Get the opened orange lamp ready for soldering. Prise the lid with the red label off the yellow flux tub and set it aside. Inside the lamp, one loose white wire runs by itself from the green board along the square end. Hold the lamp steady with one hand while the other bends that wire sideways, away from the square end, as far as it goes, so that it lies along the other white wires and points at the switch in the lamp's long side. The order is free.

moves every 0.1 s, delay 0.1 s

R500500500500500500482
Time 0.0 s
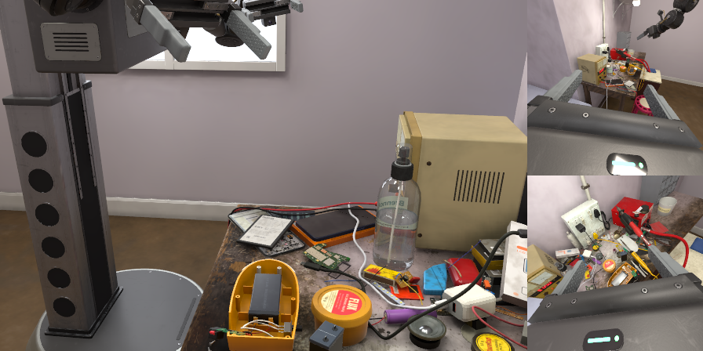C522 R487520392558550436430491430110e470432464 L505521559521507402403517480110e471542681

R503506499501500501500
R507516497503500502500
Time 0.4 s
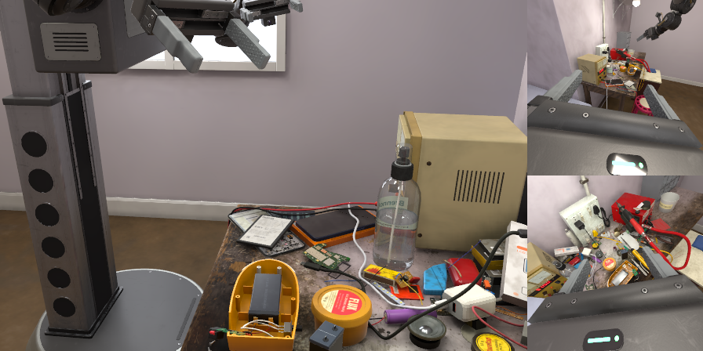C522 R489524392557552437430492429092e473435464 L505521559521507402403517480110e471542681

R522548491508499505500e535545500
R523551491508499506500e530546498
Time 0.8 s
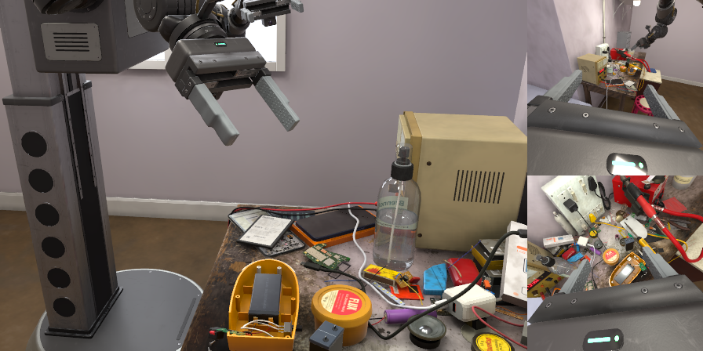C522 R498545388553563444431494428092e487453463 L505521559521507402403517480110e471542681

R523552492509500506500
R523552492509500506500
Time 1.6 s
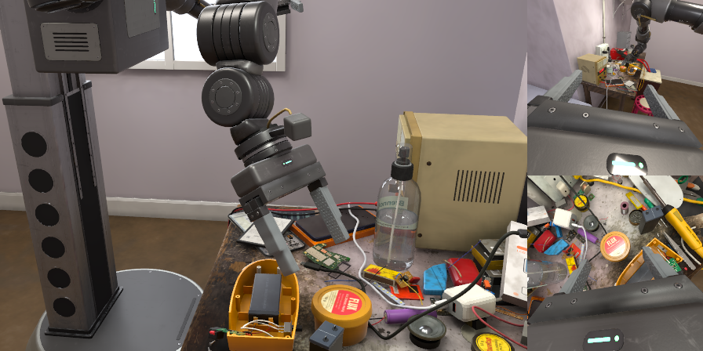C522 R513579382544579458432500427092e497482457 L505521559521507402403517480110e471542681

R500500500
hold
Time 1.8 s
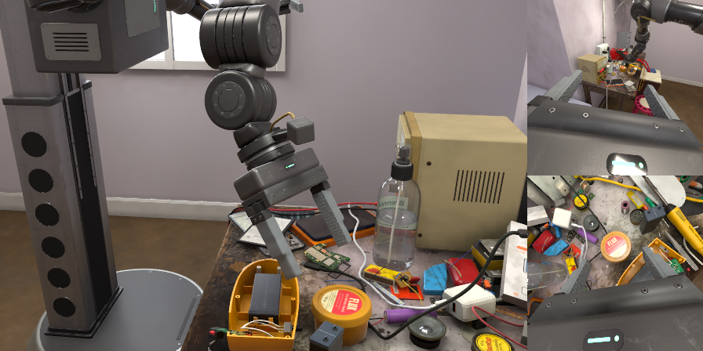C522 R514580382544580459432500427092e497483457 L505521559521507402403517480110e471542681

hold
R504506496500500500496
R509511492
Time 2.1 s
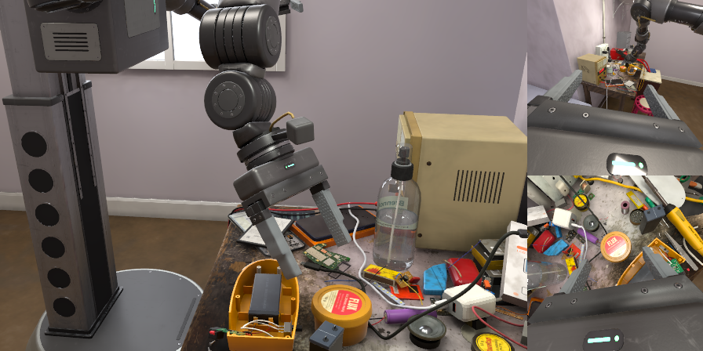C522 R514580382544580459432500427092e497483456 L505521559521507402403517480110e471542681

R512516488
R514518486
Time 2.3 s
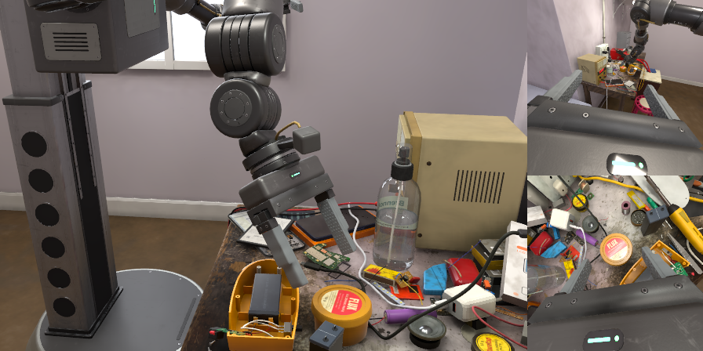C522 R516583380544580459432500427088e497486455 L505521559521507402403517480110e471542681

R512517489
R509513492
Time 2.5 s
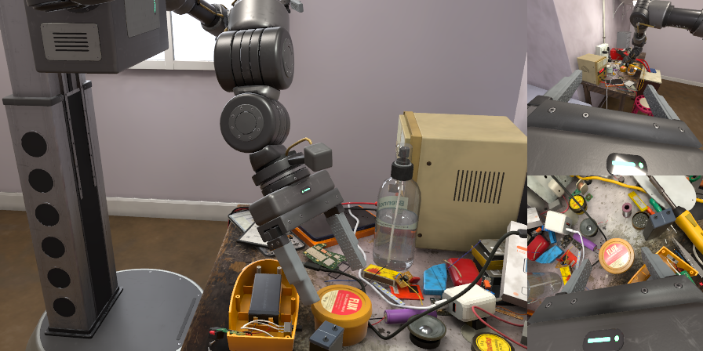C522 R519587377544580459432500427088e497490453 L505521559521507402403517480110e471542681

R506510495
R504508497e501512499
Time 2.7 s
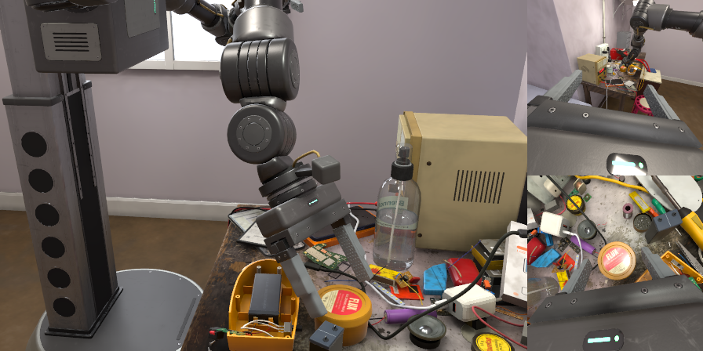C522 R521590375544580459432500427088e497493452 L505521559521507402403517480110e471542681

R502505498e502512504
R501503499e502509503
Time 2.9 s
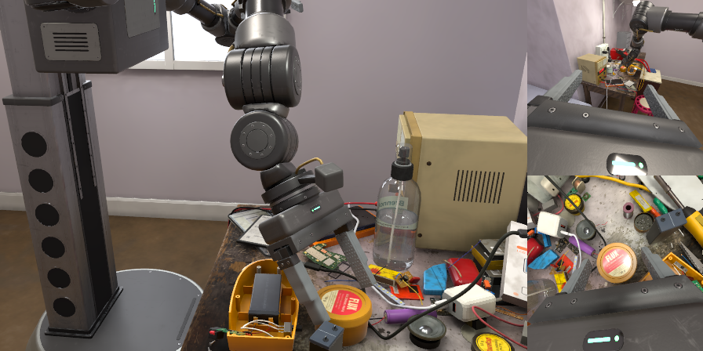C522 R521592375544580459432500427088e497495452 L505521559521507402403517480110e471542681

Re501504501
hold
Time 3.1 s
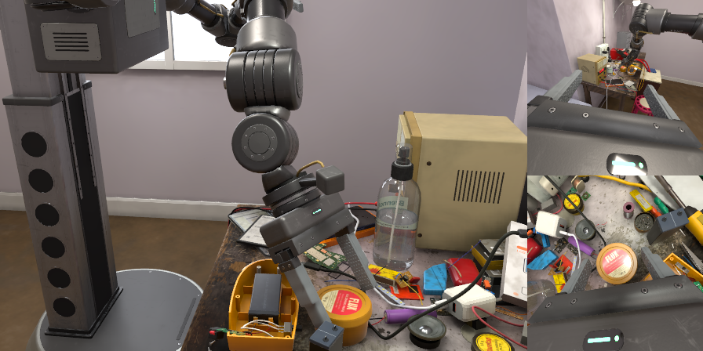C522 R522592375544580459432500427088e497497452 L505521559521507402403517480110e471542681

R500499500500500500460
R500500499500500500460
R500500499500500500460
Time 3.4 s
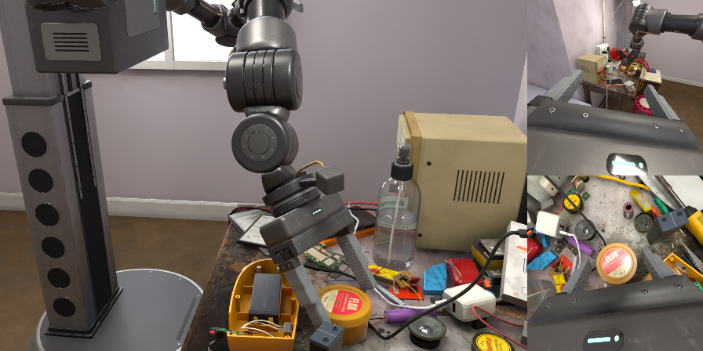C522 R522592375544580459432500427088e497497453 L505521559521507402403517480110e471542681

R500500500500500500460
R500500500500500500460
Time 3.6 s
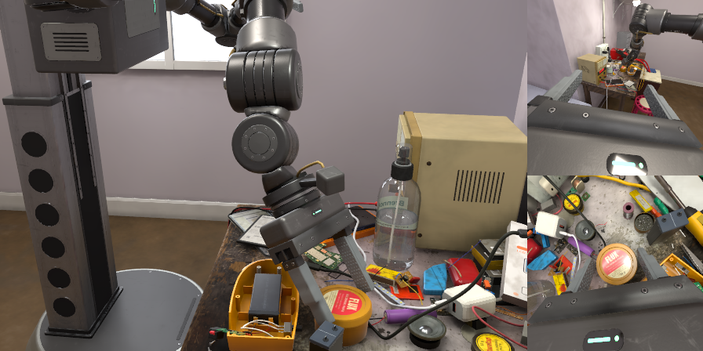C522 R522592374544580459432500427072e497497452 L505521559521507402403517480110e471542681

R500500500500500500490
R500500500500500500490
R500500500500500500490
hold
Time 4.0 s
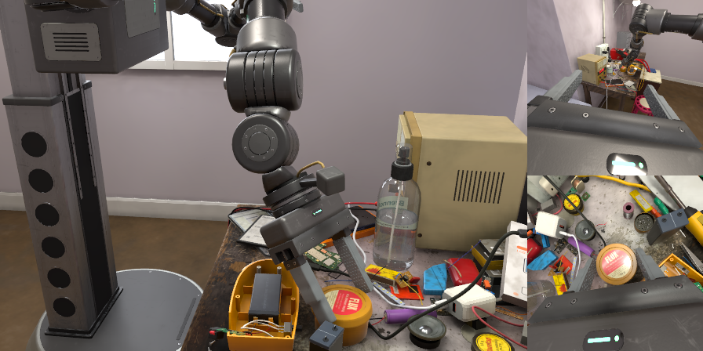C522 R522592374544580459432500427071e497497452 L505521559521507402403517480110e471542681

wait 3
R499490503 L500505491500500500480
R499479507 L500511481500500501500
R500468511500499500500 L501518471499499502500
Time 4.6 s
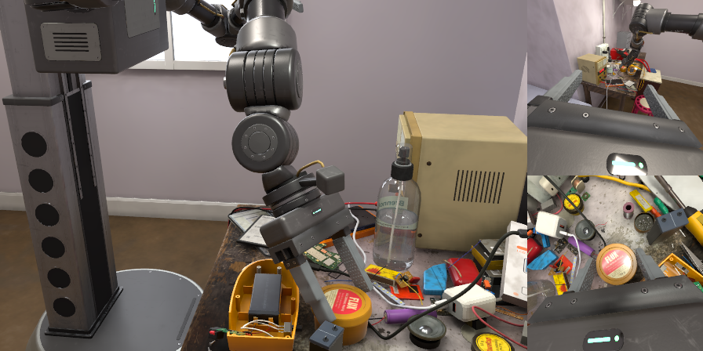C522 R522591375544580459432500427071e497496453 L505522558521507402403517480110e472543679

R499465515500497500500 L502522464499499502500
R498467524500493500500 L501526458499499502500
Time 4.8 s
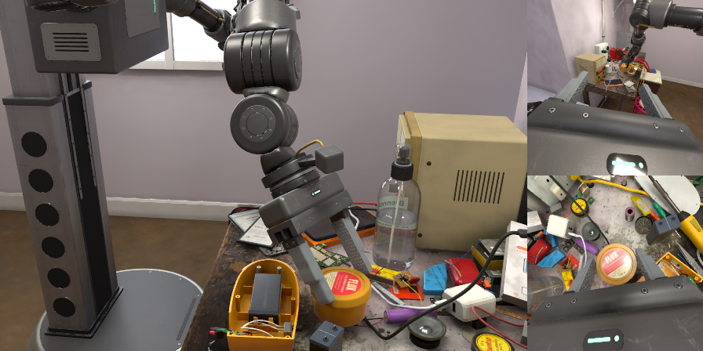C522 R522585377544580459432500427071e498491456 L506525552521507403403516480090e474549674

R497473534500489500500 L501527455500499502500
R497481542500485500500 L501527455500498502500
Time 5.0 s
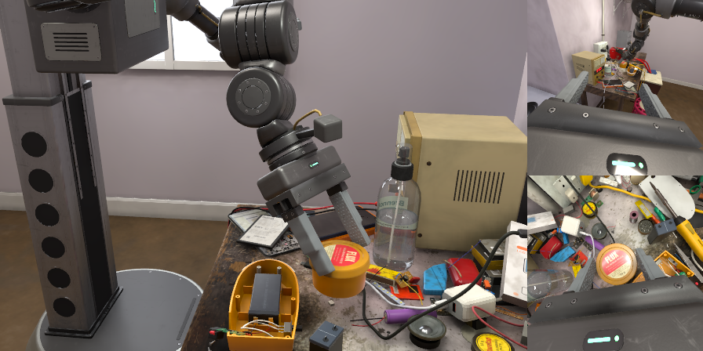C522 R521579380545580460434500425071e498485459 L506529546521506403403514480090e477556664

R497485547500482500500 L501528454499498503500
R497488550501481500500e498482512 L501528454
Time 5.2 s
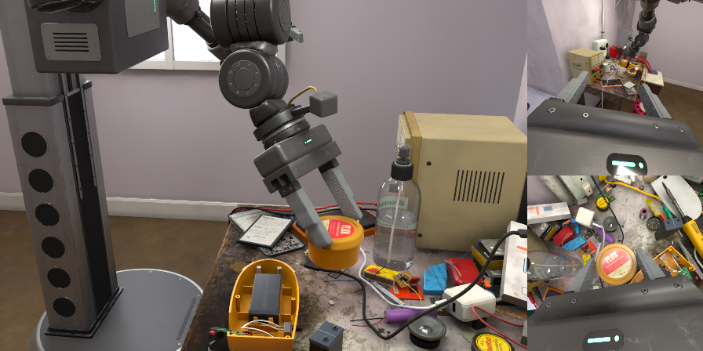C522 R520573390550579465443500418071e498481463 L506536534523506403403513478090e478564654

R496491551501481501500e497482510 L501528455499499502500
R496493553501481500500e497482511 L501528455499498503500
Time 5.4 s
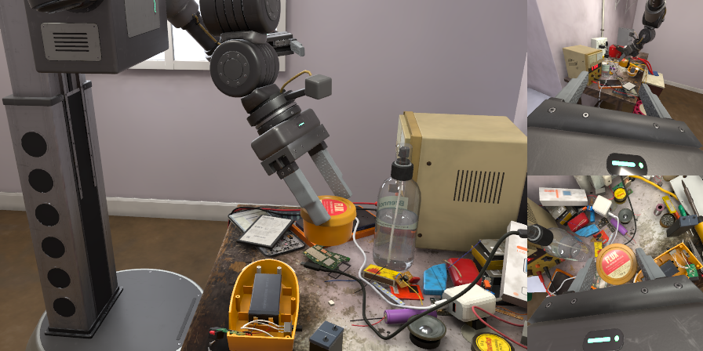C522 R520571398553579470452499412071e498477467 L506541527523506403403511478090e477571644

R495494555500481500500e497486511 L501528455
R495497556501481500500e498488512 L502528455500499502500
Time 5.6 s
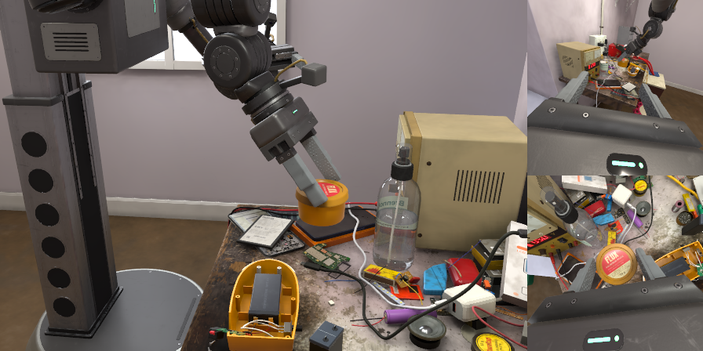C522 R519569411557580480467499406071e497474469 L507548515524506403403509477090e474576634

R495499557501481500500e499492513 L502528455499499503500
R495502557501482500500e499494513 L502528456499498503500
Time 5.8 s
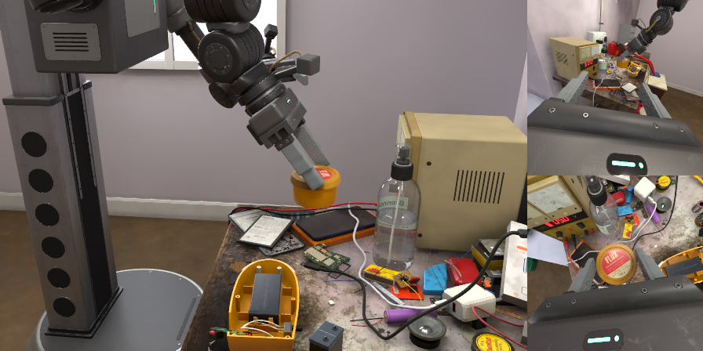C522 R518568420559580485477499403071e497471472 L507552507524506403403508476090e472580625

R495504557500483500500e499495516 L502528456499498502500
R495504553500485500500 L502528455499498502500
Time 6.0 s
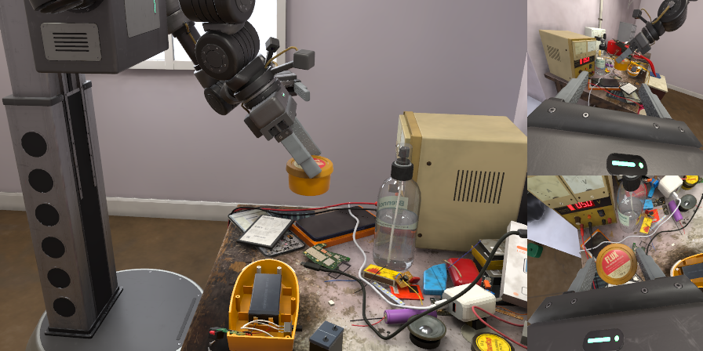C522 R517568431560580493489500401071e497470475 L507558498524505403403505476090e469583616

R495504547501487500500 L502527456499498503500
R496503534501490501500 L502525460
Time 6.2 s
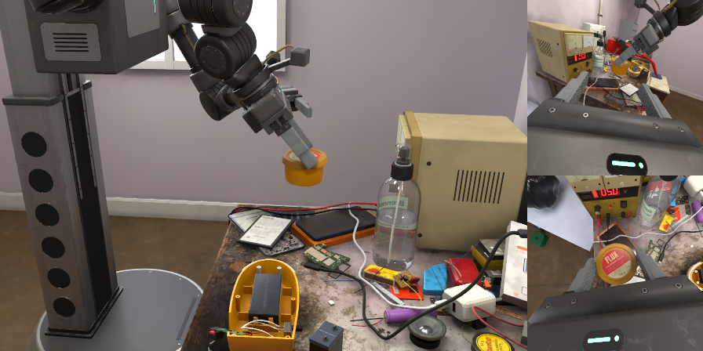C522 R516569445561580501503499400071e496469479 L508566486526505403403503475090e466585608

R497502522501493500500 L502523465500499502500
R498500511 L502517474
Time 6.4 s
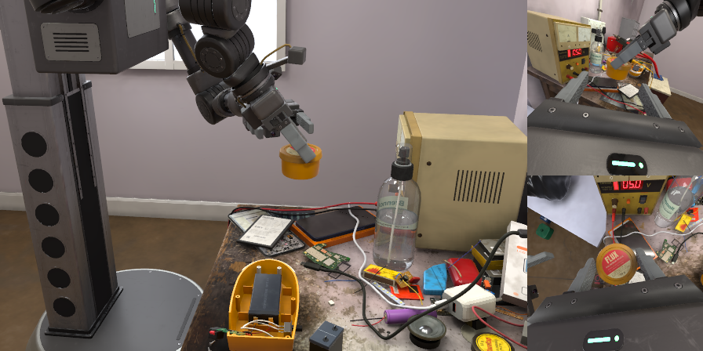C522 R515570453560580506510500401071e497469482 L508571477526505404404502474090e465585600

R499500504500499500500 L501511484500499501500
L501505493
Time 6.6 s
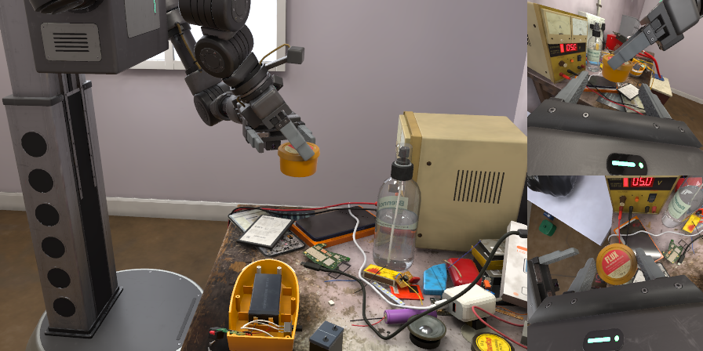C522 R515570455560580508513500401071e497469483 L508575471527505404404500473090e464584594

hold
hold
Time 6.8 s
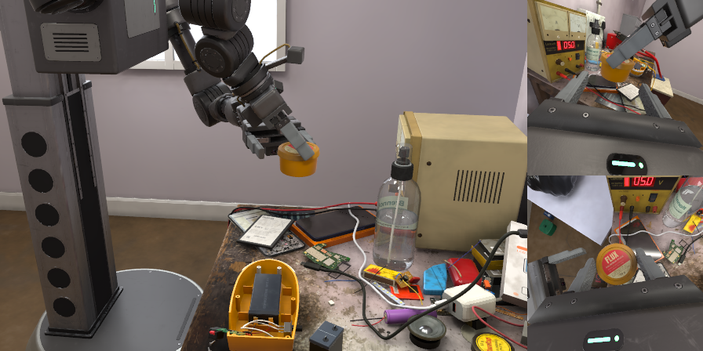C522 R515570456560580508514500401071e497469483 L508576469527505404404500473090e464584593

hold
L502500491e506495494
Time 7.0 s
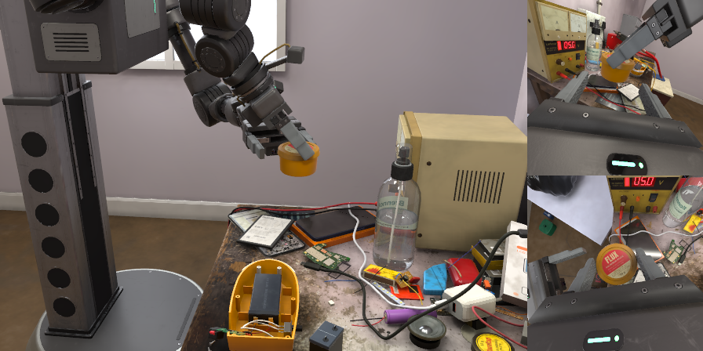C522 R515570456560580508514500401071e497469483 L508576469527505404404500473090e464584593

L505501481e514489487
L507501473e521484481
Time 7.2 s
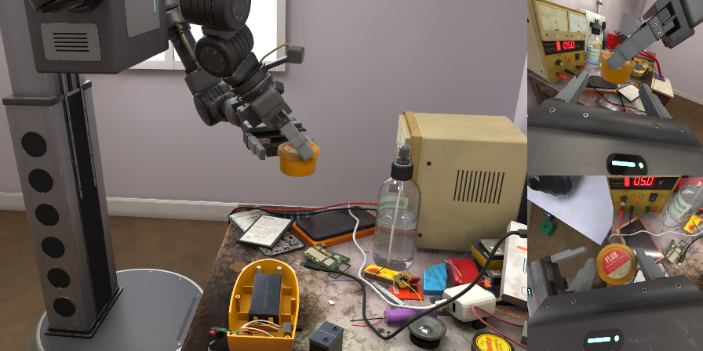C522 R514570456560580508514500401071e497469483 L509576467527505404404500473090e464584592

L508502471e522481479
L507501474e519482479
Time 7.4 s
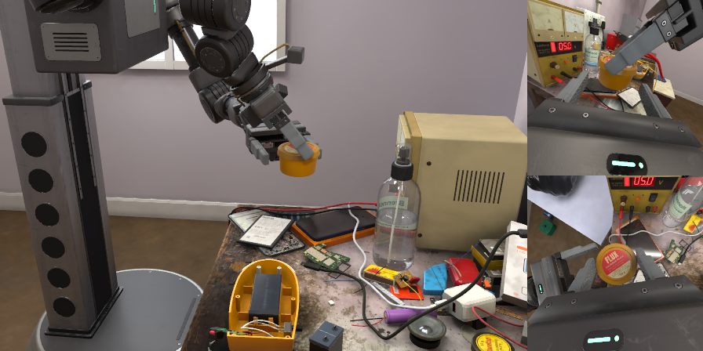C522 R515570456560580508514500401071e497469483 L511576461527505404404500473090e469580588

R500499500 L505500480e511486482
L504500485e507490486
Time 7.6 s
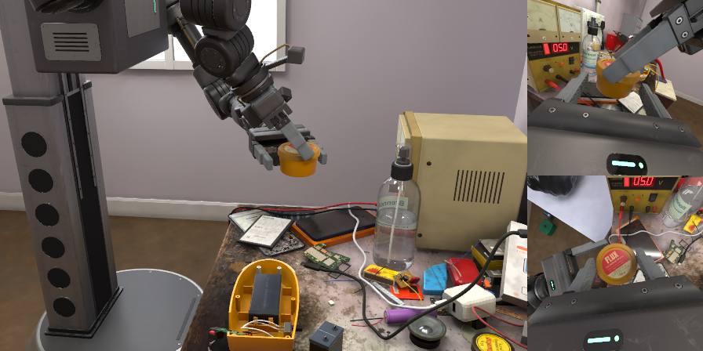C522 R515570456560580508513500401071e497469483 L512577456527505404404500473090e473576583

L503500489e505492490
L502501494e505494495
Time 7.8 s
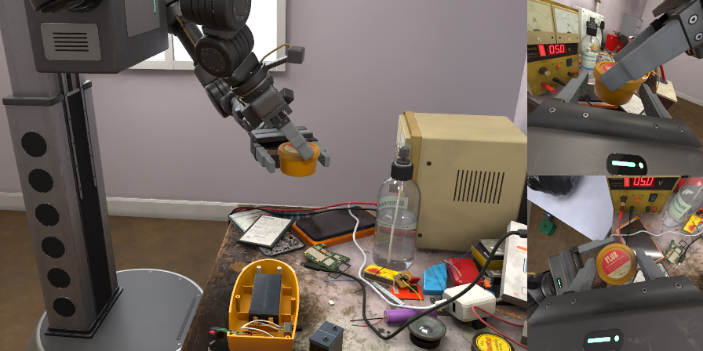C522 R515570456560580508514500401071e497469483 L513577453527505404404500473090e474574580

L501500497e505496498
Le504498500
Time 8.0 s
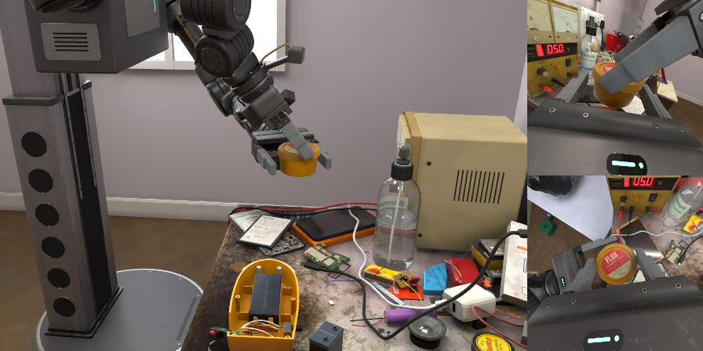C522 R515570456560580508514500401071e497469483 L513577452527505404404500473090e475573579

hold
hold
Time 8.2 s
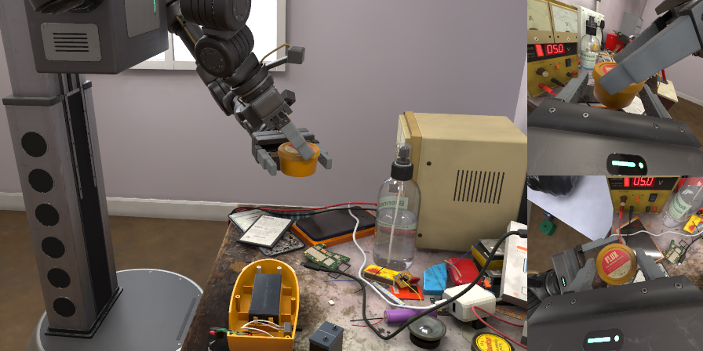C522 R515570456560580508514500401071e497469483 L513577451527505404404500473090e476572579

L500499500500500500460
L500499500500500500460
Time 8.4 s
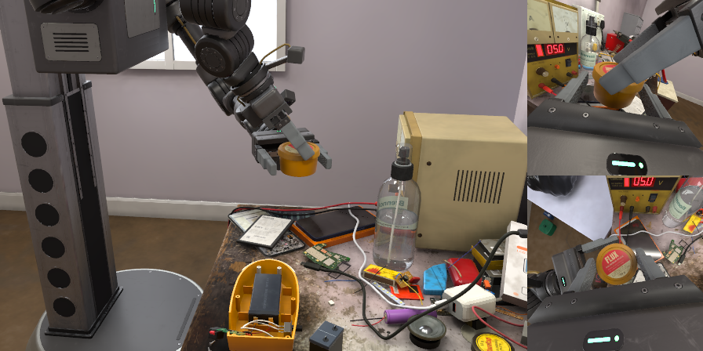C522 R515570456560580508514500401071e497469483 L513577451527505404404500473090e476572579

L500499500500500500460
L499500500500500500460
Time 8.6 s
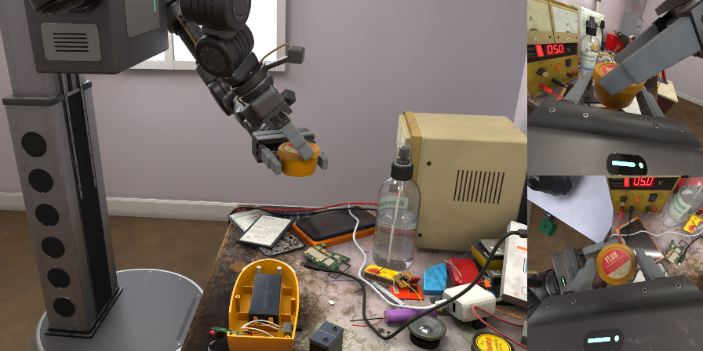C522 R515570456560580508514500401071e497469483 L513577451527505404404500473075e476572579

L500500500500500500460
L500500500500500500490
L500500500500500500490
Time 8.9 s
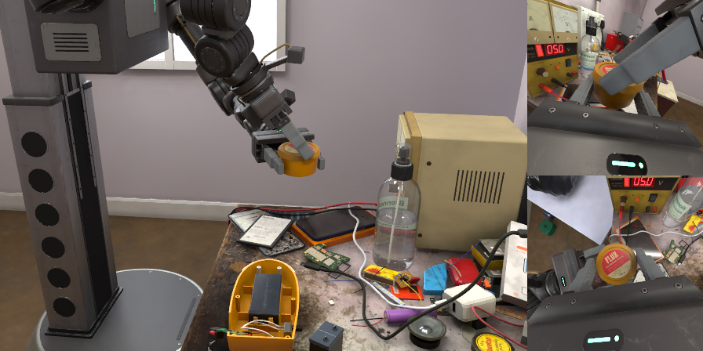C522 R515570456560580508514500401071e497469483 L513577451527505404404500473064e476572579

L500500500500500500490
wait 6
R500497500e498494497
R500495500e496489495
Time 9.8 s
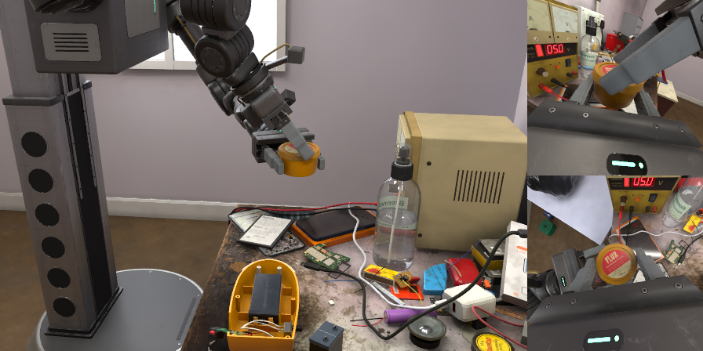C522 R515570456560580508514500401071e497469483 L513577451527505404404500473064e476572579

R500493500e495487495
R499492501e495486496
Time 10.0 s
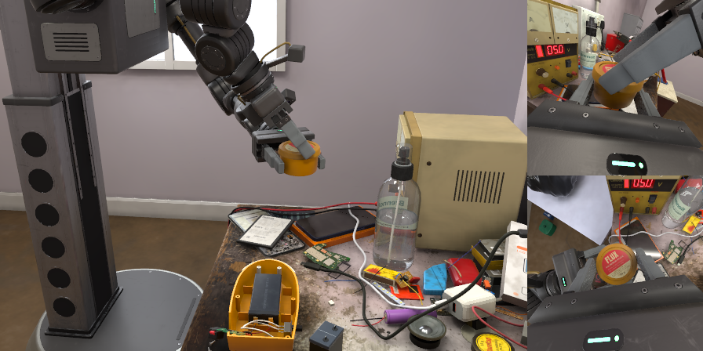C522 R515569456560580508514500401071e496468482 L513577451527506404404500473064e476572579

R499489501
R499486500
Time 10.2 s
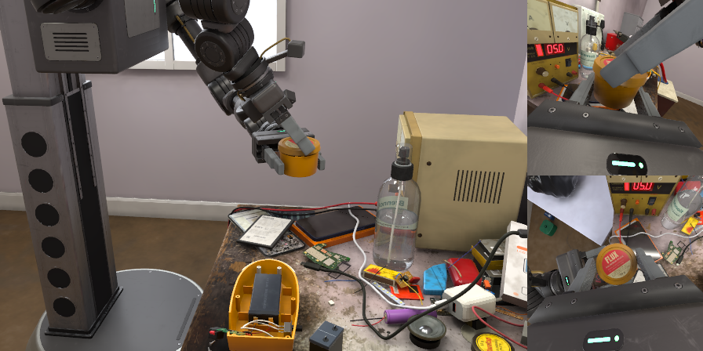C522 R515567456560580508514500401071e495465481 L513577451527506404404500473064e476572579

R500485500
R500487500
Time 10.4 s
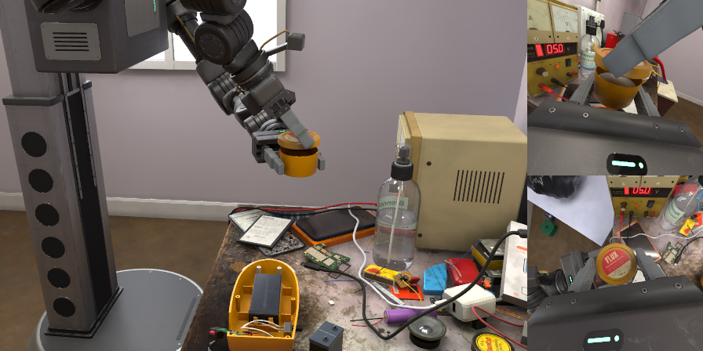C522 R515564456560580508513500401071e494462482 L513577451527505404404500473064e476572579

R500492500
hold
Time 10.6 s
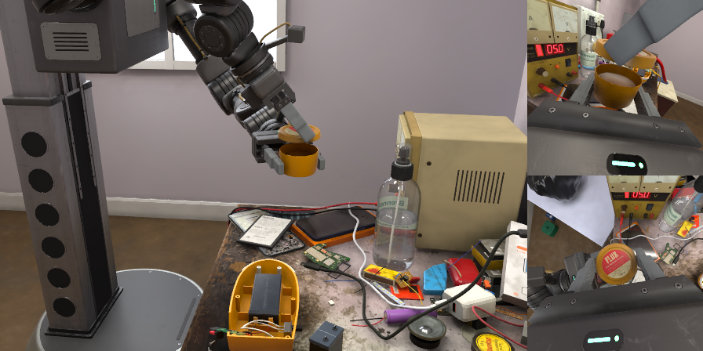C522 R515562456560580508514500401071e493459483 L513577451527505404404500473064e476572579

hold
R495500490500504500500
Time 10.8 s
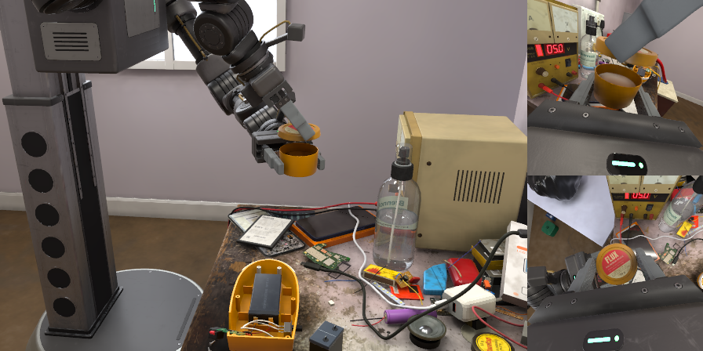C522 R515562456560580508514500401071e492459483 L513577451527505404404500473064e476572579

R489499479500508500500
R483499467500512500500
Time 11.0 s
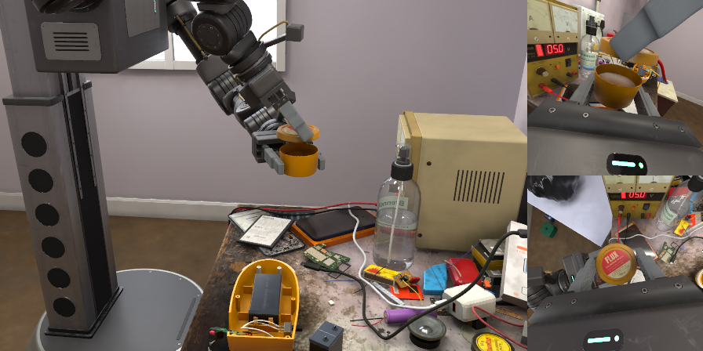C522 R513561453560580506510500400071e492459482 L513577451527505404404500473064e476572579

R479502459500515500500
R476509454500518500500e499508460
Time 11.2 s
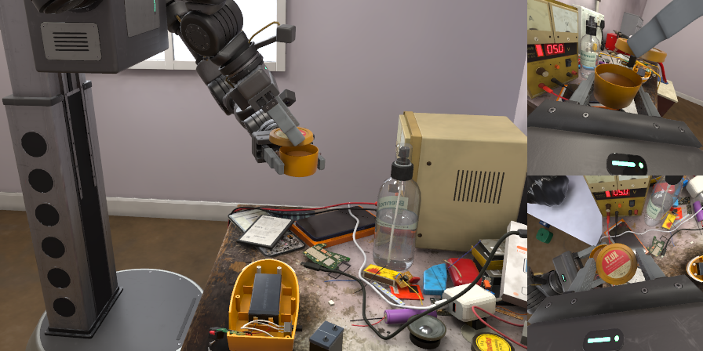C522 R510561446560580500501500400071e492458477 L513577451527505404404500473064e476572579

R476518455500519500500e501517460
R478527458500518500500e505529464
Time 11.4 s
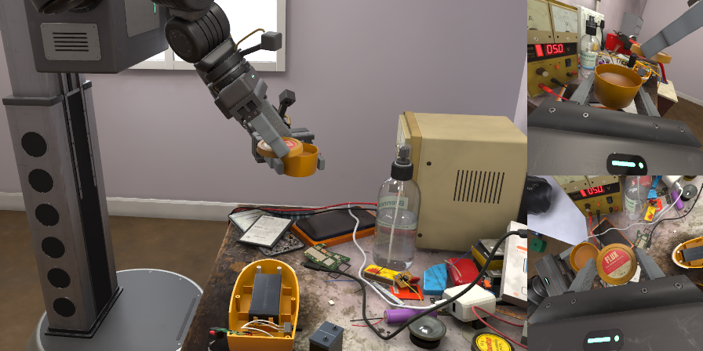C522 R506563438560580495491500400071e492460468 L513577451527506404404500473064e476572579

R480534462499517500500e508539470
R480538464499518500500e509544477
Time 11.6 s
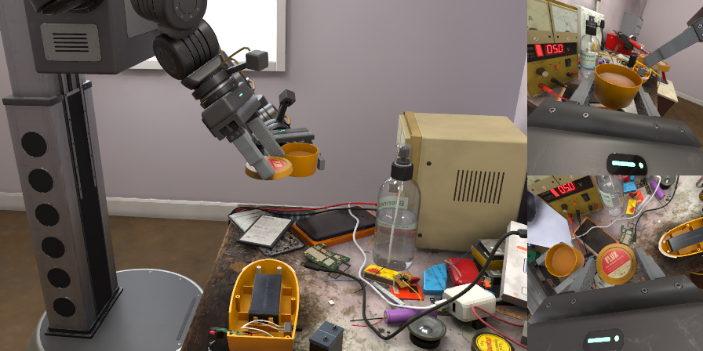C522 R500570427558580485475500403071e492465460 L513577451527506404404500473064e476572579

R481539465500518500500
R481537467500517500500
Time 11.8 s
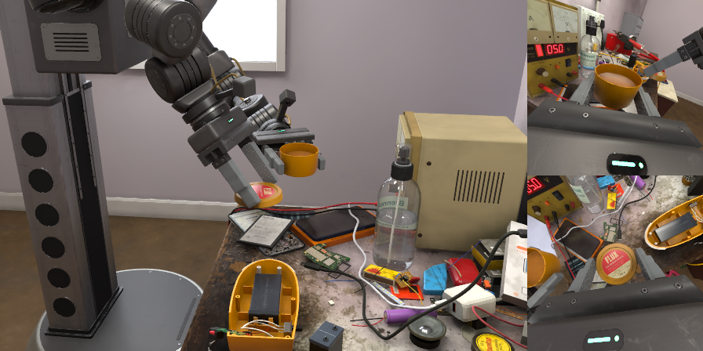C522 R496578420556580478463500407071e494474455 L513577451527506404404500473064e476572579

R483534470500515500500
R488528479499511500500
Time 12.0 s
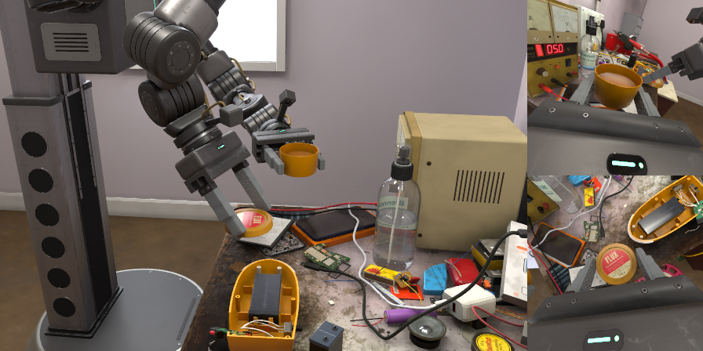C522 R492586413553580471452501412071e496484452 L513577451527506404404500473064e476572579

R492523487499507500500
R496519494
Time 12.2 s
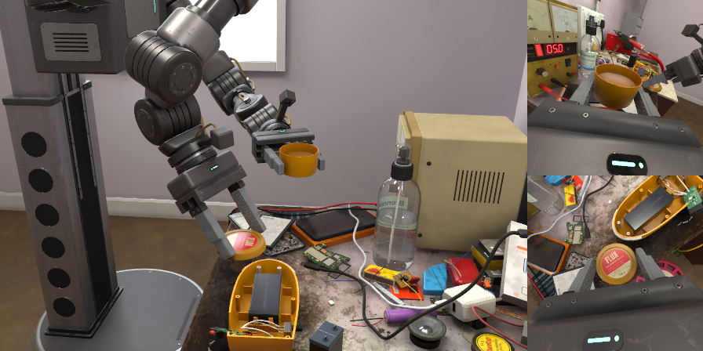C522 R490591409551580468447501415071e497492452 L513577451527506404404500473064e476572579

R499517498e504525509
R499515500e504525513
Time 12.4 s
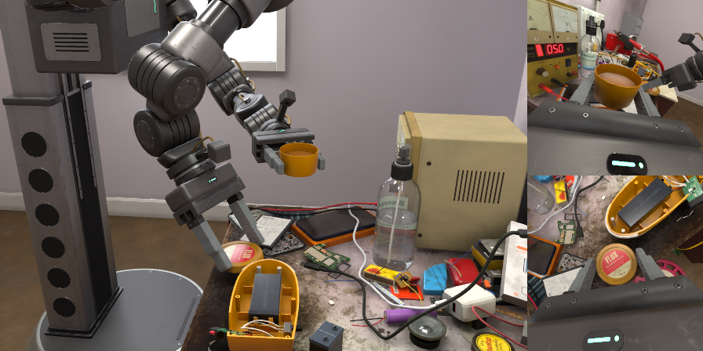C522 R489596408550580467444500417071e497497453 L513577451527506404404500473064e476572579

R500513501e503522513
R500508501
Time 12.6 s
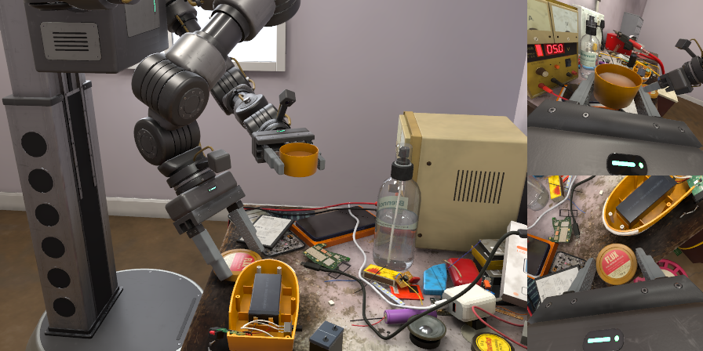C522 R489599408550580467445500417071e498503455 L513577451527505404404500473064e476572579

R500504500500500500515
R500500500
